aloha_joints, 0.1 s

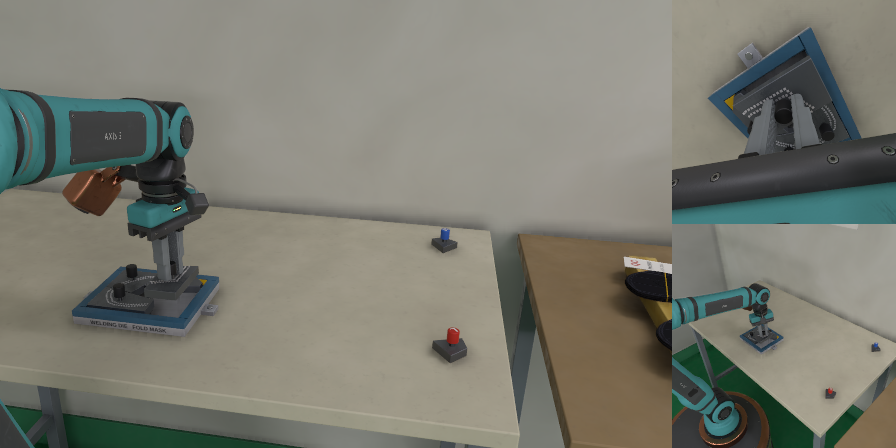R joints -11 -24 127 0 78 -70, 395 65 82, 0 0 -100, -99 14 0, 17. Camera -350 -476 535, 87 31 -38, 35 -94 3
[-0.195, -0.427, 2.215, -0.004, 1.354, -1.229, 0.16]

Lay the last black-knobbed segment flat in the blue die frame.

[-0.195, -0.422, 2.245, -0.003, 1.320, -1.228, 0.00]
